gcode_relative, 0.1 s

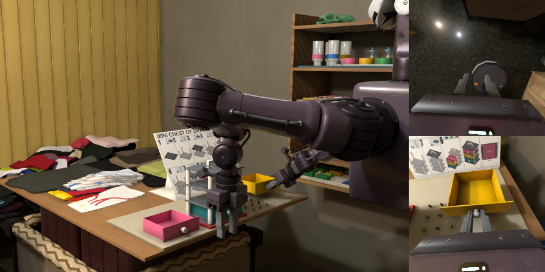R 690 -350 65, 77 -5 -63, -7 -100 0, 16. L 411 213 116, 0 0 -100, 0 -100 0, 36. Base. Camera -321 1008 554, 71 -69 -17, -70 -72 0

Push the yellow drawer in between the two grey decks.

T1 G91 G1 X-20.0 Y10.2 Z1.7 A0.0 B0.0 C0.4 S0.0
